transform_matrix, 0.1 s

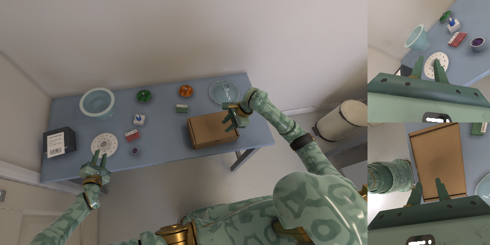R 495 -60 141, -3 35 -94, 100 5 -1, 35. L 465 517 122, 94 -8 -34, -33 -54 -77, 26. Base. Camera 148 210 945, 44 -9 -89, -18 -98 1
right matrix: -0.047 0.999 -0.026 0.495 0.936 0.053 0.347 -0.060 0.348 -0.008 -0.938 0.141; gripper: 0.035
left matrix: 0.120 -0.327 0.937 0.465 -0.835 -0.543 -0.083 0.517 0.536 -0.773 -0.339 0.122; gripper: 0.026
base: 0.000 0.000 0.000

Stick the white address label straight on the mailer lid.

right matrix: -0.047 0.999 -0.023 0.533 0.937 0.052 0.346 -0.090 0.347 -0.006 -0.938 0.152; gripper: 0.027
left matrix: 0.129 -0.309 0.942 0.463 -0.906 -0.423 -0.014 0.573 0.403 -0.852 -0.335 0.121
